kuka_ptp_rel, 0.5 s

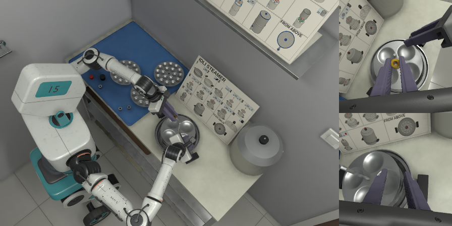R joints 126 78 -117 112 -89 56 46, 537 -333 985, 60 24 -77, -6 -94 -34, 38. L joints 113 -8 -87 63 -83 68 23, 521 -216 1083, 36 -45 -82, -78 -62 0, 17. Torso joints 289. Base. Camera 55 -707 2394, 31 35 -88, 82 -57 6

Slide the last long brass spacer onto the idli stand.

R: PTP_REL {A1 0.05, A2 -0.01, A3 0.02, A4 0.09, A5 -0.06, A6 0.05, A7 0.10}
L: PTP_REL {A1 -1.25, A2 -6.15, A3 0.15, A4 -11.29, A5 0.58, A6 0.08, A7 -5.67}
L: GRIP(0.0)
